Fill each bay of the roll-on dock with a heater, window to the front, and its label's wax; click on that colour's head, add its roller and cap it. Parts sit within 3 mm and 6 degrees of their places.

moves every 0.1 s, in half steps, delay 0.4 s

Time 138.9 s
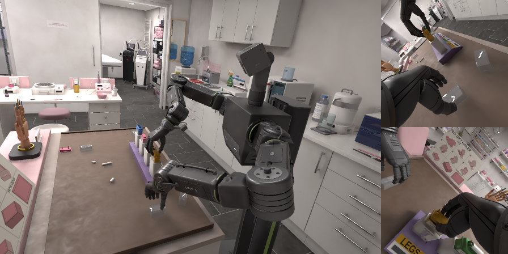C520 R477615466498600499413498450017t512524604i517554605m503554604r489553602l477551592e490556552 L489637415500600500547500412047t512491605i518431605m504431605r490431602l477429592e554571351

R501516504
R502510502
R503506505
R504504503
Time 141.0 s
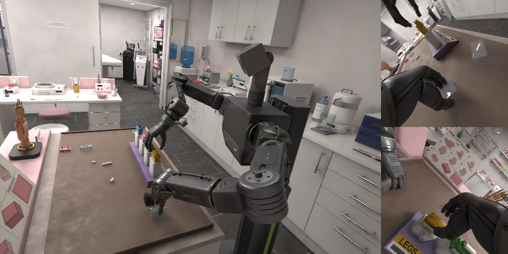C520 R476607467499600499413499450034t513515604i517563605m503562605r490564603l477565592e493551556 L488645415500600500546500411026t513480605i518442605m503440605r489443603l477442592e552574352

R475500636502500498500 L500484510500494500500t500484495
R476500634 L495464522500488500500m500503499
R476500634 L489434543500476500500e482460508
R475500636 L483410562500466500500e468444518
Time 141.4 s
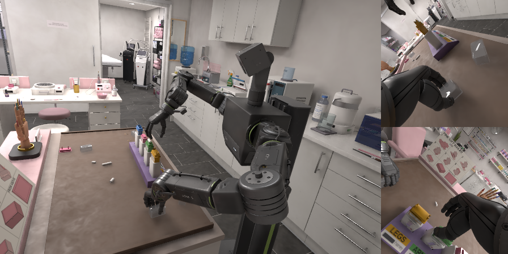C520 R473601483499600498413498450035t513515604i518563605m503563605r490564603l477566591e503553574 L488645415500600500546500411024t514478604i517441605m503442605r489443602l477444592e552574352

R475500636 L480394577500458500500
R475500636 L476386583500454500500
R477498630502500498500 L476384585500452500500
R479498620 L476384585500450500500t499484495
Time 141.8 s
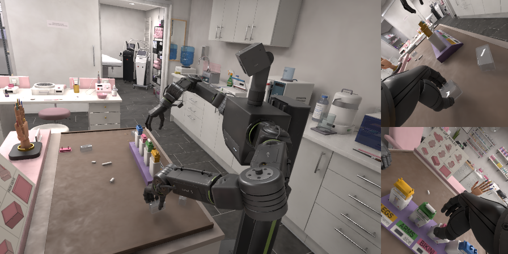C520 R469601505500600499413499450035t513515604i518563605m503563605r490564603l477566591e518561590 L487639419501600500554500416024t514479604i518442605m503442605r489443602l477445592e550569353

R485498589 L476386585502450500500
R492500556 L476388585502452502500e441424567
R497500526 L476400585502452502500e441422577
L476420583502452500500e440428590
